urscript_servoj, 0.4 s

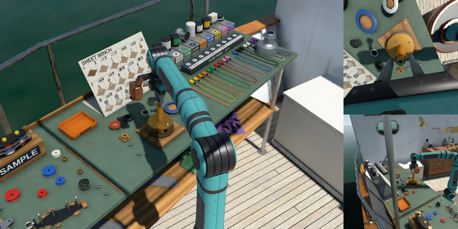R joints 15 -2 94 0 88 -99, 614 -150 186, 0 0 -100, -99 11 0, 43. Base. Camera -468 518 1168, 64 -43 -64, -56 -83 0
servoj([0.2649, -0.0398, 1.6444, -0.0018, 1.5385, -1.7275])
rq_move(156)
set_base([0.000, 0.000, 0.0000])

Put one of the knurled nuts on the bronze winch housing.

servoj([0.1882, -0.0681, 1.5506, 0.0497, 1.6596, -1.5931])
rq_move(174)
set_base([0.000, 0.000, -0.0001])
